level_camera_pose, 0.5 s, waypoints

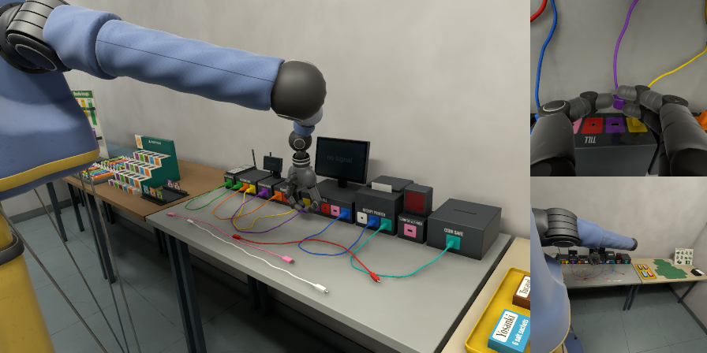R 90 526 1199, 0 99 12, -71 -9 70, 7, tips 0 -18 160, 15 6 161, -15 17 162. Base. Camera 570, -3 31 95, 100 9 0
R522631550500599512429491570007t500500500i500500500m500500500 B500500500

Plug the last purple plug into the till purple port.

R518627528506599509465494593000t500522486i500484488m500480489
